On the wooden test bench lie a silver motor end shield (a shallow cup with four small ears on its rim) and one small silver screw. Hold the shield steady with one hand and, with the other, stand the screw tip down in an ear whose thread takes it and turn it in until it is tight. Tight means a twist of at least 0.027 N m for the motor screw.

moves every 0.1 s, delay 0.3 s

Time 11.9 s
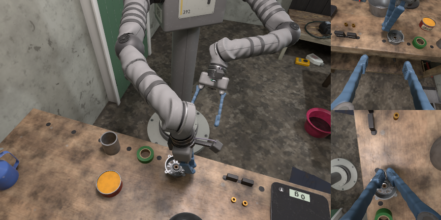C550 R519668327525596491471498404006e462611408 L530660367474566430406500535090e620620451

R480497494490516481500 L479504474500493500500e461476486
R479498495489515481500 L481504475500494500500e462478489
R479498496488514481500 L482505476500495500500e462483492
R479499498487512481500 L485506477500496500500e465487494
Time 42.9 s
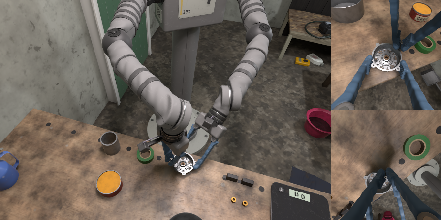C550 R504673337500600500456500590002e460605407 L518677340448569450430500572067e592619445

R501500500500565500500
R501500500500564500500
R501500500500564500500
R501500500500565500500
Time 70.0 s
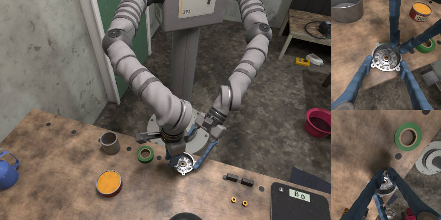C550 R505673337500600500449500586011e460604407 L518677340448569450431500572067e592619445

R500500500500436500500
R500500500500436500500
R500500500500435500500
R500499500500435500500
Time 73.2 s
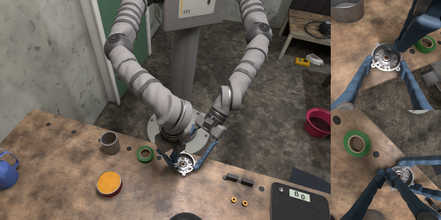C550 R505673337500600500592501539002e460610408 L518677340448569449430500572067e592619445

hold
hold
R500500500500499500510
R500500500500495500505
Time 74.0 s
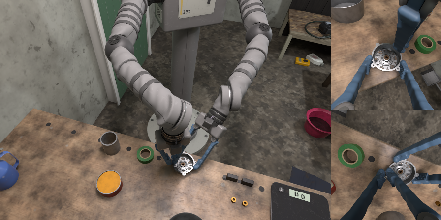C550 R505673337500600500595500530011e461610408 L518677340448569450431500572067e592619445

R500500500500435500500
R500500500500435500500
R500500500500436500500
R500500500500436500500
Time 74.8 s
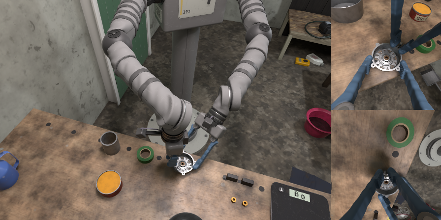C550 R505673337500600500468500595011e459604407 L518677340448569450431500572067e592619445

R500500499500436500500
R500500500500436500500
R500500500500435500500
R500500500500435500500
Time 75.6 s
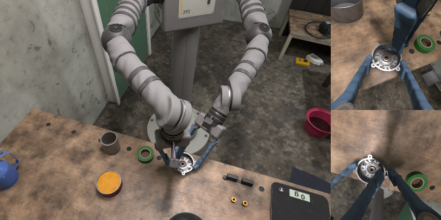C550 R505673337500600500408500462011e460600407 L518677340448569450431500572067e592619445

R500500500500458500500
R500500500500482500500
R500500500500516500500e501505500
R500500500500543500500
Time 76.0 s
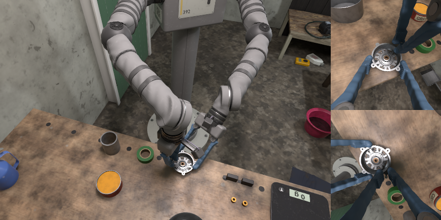C550 R505673337500600500457500410003e460598407 L518677340448569450431500572067e592619445

R500500500500560500500
R500500500500564500500
R500500500500565500500
R500500500500565500500
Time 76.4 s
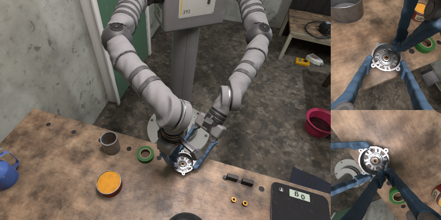C550 R505673337500600500426500433002e460600407 L518677340448569450431500572067e592619445

R501500500500565500500
R501500500500565500500
R501500500500565500500
R501500501500564500500
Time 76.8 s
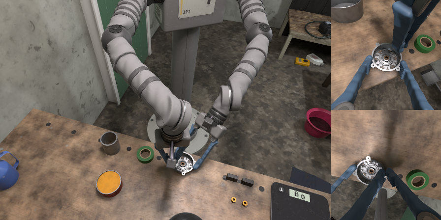C550 R504673337500600500400500509002e460601407 L518677340448569450431500572067e592619445

R501500501500564499500
R501500501500565499500
R501500500500565500500
R501500500500565500500
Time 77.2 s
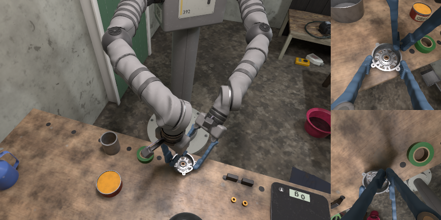C550 R504673337500600500438500579002e459603407 L518677340448569450431500572067e592619445

R501500500500565500500e502510501
R501500500500565499500
R501500500500565499500
R501500500500564500500
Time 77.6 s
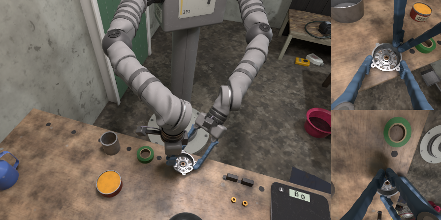C550 R504673337500600499516501599002e459606407 L518677340448569450430500572067e592619445

R501500500500564500500
R501500500500561500500
R501500499500542500500
R501500499500521500500
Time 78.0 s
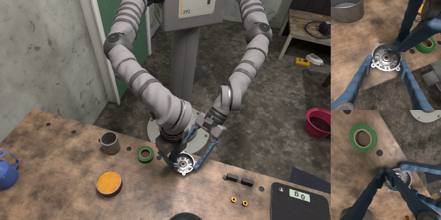C550 R504673337500600500583501556002e460609408 L518677340448569449430500572067e592619445

hold
hold
hold
R500500500500499500510
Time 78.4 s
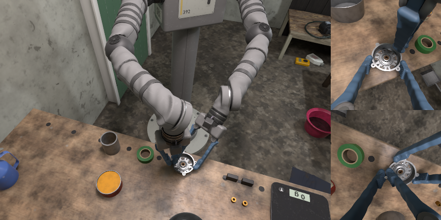C550 R505673337499600500598501521002e461610408 L518677340448569449430500572067e592619445

R500500500500494500505
R500500500500476500500
R500500499500455500500
R500500499500441500500
R499500499500436500500
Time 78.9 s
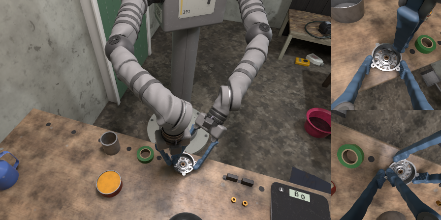C550 R505673337500600500597500525002e460610408 L518677340448569449430500572067e592619445

R500500500500435500500
R500500500500435500500
R500499500500435500500
R500500500500436500500
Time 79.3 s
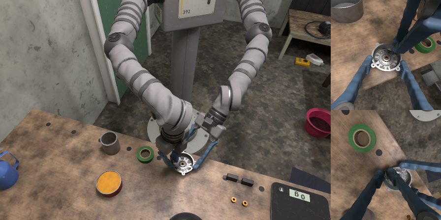C550 R505673337500600500556501583011e460607408 L518677340448569450431500572067e592619445

R500500500500436500500
R500500500500436500500
R500500500500435500500
R500500500500435500500
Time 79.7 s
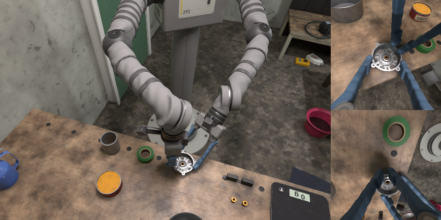C550 R505673337500600500478500598011e460604407 L518677340448569450431500572067e592619445

R500499500500435500500
R500500500500436500500
R500500500500436500500
R500500500500435500500
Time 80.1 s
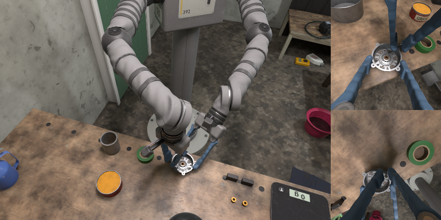C550 R505673337500600500414500550011e460602407 L518677340448569450431500572067e592619445

R500500500500435500500
R500500500500435500500
R500500500500436500500
R500500499500439500489e502499500
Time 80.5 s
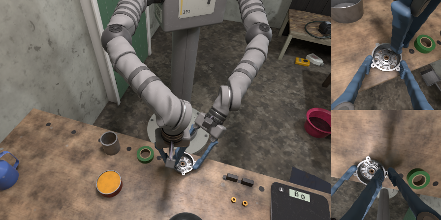C550 R505673337500600500404500471011e460599407 L518677340448569450431500572067e592619445

R500500500500458500500
R500500500500483500500
R500500500500516500500
R500500500500543500500
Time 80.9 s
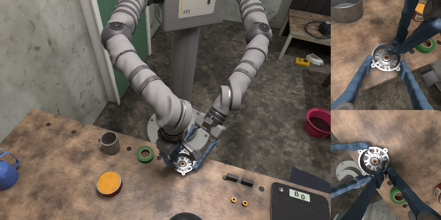C550 R505673337500600500452500412011e460599407 L518677340448569450431500572067e592619445

R500500500500559500500
R500500500500564500500
R500500500500565500500
R500500500500565500500
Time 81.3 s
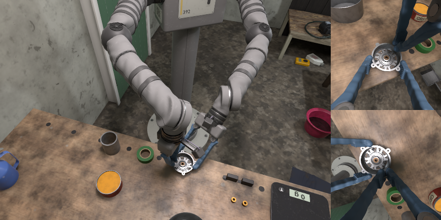C550 R505673337500600500433500426002e460599407 L518677340448569450431500572067e592619445

R500500500500565500500
R501500500500565500500
R501500501500565500500
R501500500500564500500
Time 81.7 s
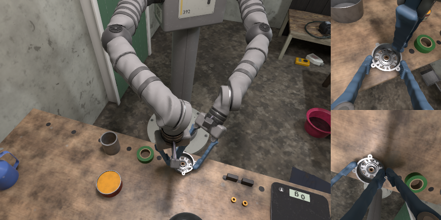C550 R504673337500600500400500499002e460601407 L518677340448569450431500572067e592619445

R501500501500564499500
R501500500500565499500
R501500500500565500500
R501500500500565500500e502510501
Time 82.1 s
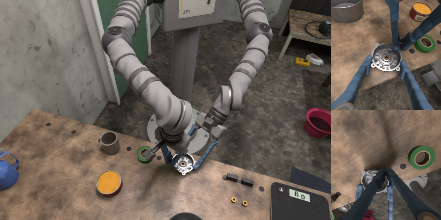C550 R504673337500600500431500572002e459603407 L518677340448569450431500572067e592619445

R501500500500565500500
R501500500500565499500
R501500500500565499500
R501500500500564500500
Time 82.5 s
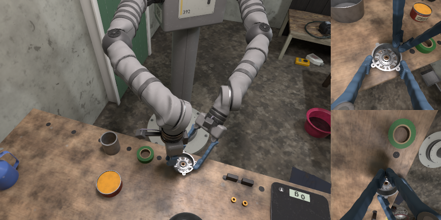C550 R504674337500600499506501600002e459606408 L518677340448569450430500572067e592619445

R501500500500564500500
R501500500500561500500
R500500500500542500500
R500500499500521500500
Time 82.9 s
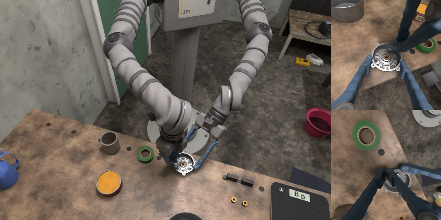C550 R504674337500600500577501564002e460609408 L518677340448569449430500572067e592619445

hold
hold
hold
R500500500500499500510
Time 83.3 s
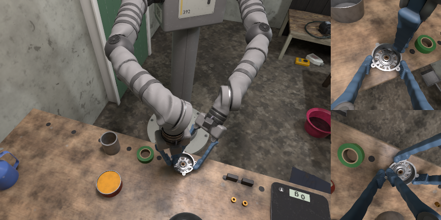C550 R505674337500600500598500522002e461610408 L518677340448569449430500572067e592619445

R500500500500495500505
R500500500500476500500
R500500499500455500500
R500500499500441500500
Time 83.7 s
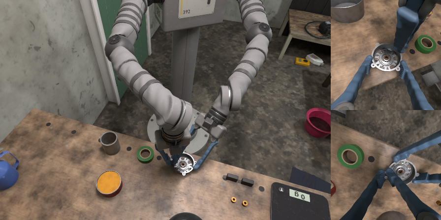C550 R505674337500600500597500523003e460610408 L518677340448569449430500572067e592619445

R500499500500436500500
R500500500500435500500
R500500500500435500500
R500500500500436500500
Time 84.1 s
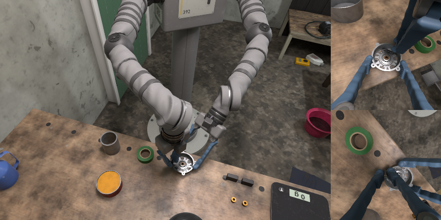C550 R505673337500600500564500577011e460607408 L518677340448569450431500572067e592619445

R500500500500436500500
R500500500500435500500
R500500500500435500500
R500500500500436500500
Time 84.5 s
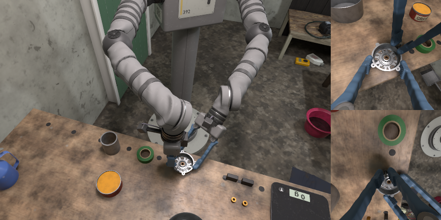C550 R505674337500600500488500599011e459605407 L518677340448569450431500572067e592619445

R500500500500436500500
R500499500500435500500
R500500500500435500500
R500500500500435500500
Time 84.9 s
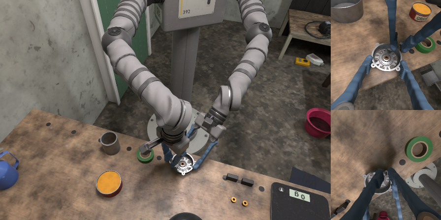C550 R505673337500600500419500559011e459602407 L518677340448569450431500572067e592619445

R500500500500436500500
R500500500500436500500
R500500500500435500500
R500500500500435500500
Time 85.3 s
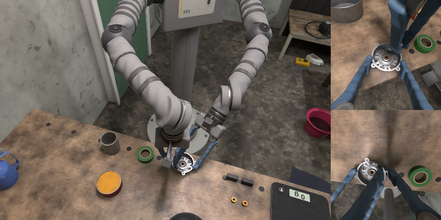C550 R505673337500600500402500481011e460600407 L518677340448569450431500572067e592619445

R500500499500439500489
R500500500500458500500
R500500500500483500500e501503500
R500500500500516500500
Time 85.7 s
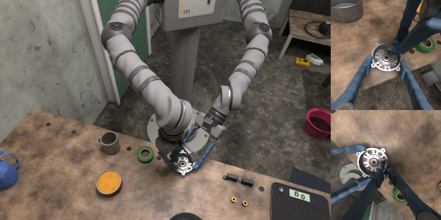C550 R505673337500600500446500416011e460598407 L518677340448569450431500572067e592619445

R500500500500543500500
R500500500500559500500
R500500500500564500500
R500500500500565500500
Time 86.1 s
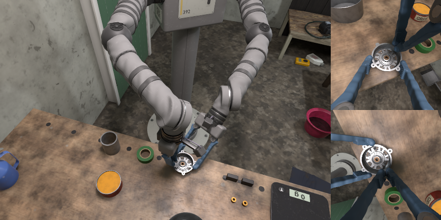C550 R505674337500600500440500420002e460599407 L518677340448569450431500572067e592619445

R500500500500565500500
R500500500500565500500
R501500500500565500500
R501500501500565500500
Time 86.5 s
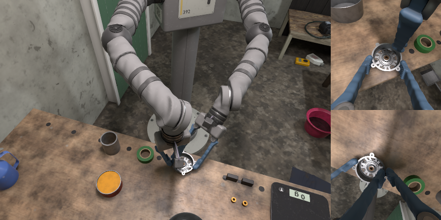C550 R504674337500600500401500488002e460601407 L518677340448569450431500572067e592619445

R501500501500564500500
R501500501500564499500
R501500500500565499500
R501500500500565500500
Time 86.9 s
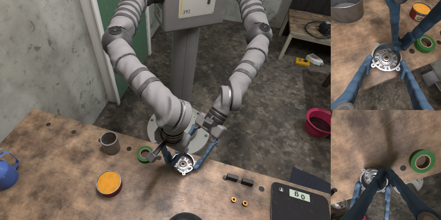C550 R504674337500600500424500565002e459603407 L518677340448569450431500572067e592619445

R501500500500565500500
R501500500500565500500
R501500500500565499500e502510501
R501500500500565499500e502511501
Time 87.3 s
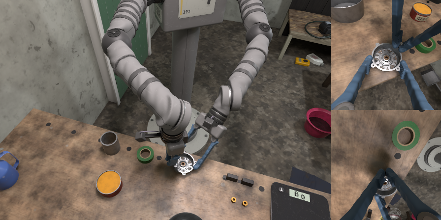C550 R504674337500600499495501600002e459605407 L518677340448569450430500572067e592619445

R501500500500565499500
R501500500500564500500
R501500500500561500500
R500500499500542500500
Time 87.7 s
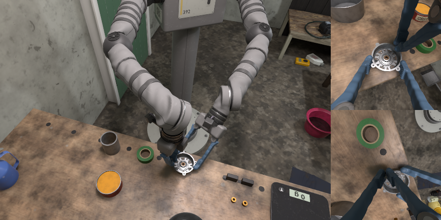C550 R504674337500600500570500571002e460608408 L518677340448569449430500572067e592619445

R500500499
R500500499500506500500
R500500499500501500500
hold
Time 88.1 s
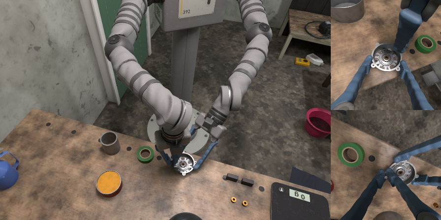C550 R505674337500600500597500523002e460610408 L518677340449569449430500572067e592619445

R500500499500499500510
R500500500500499500505
R500500500500495500500
R500500500500476500500
R500500499500455500500
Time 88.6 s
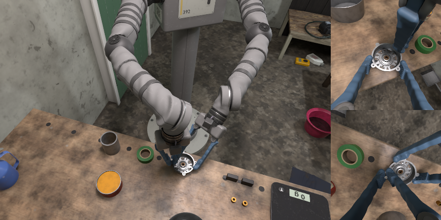C550 R505674337500600500598500521002e460610408 L518677340449569449430500572067e592619445

R500500499500441500500
R500500500500436500500
R500500500500435500500
R500500500500435500500
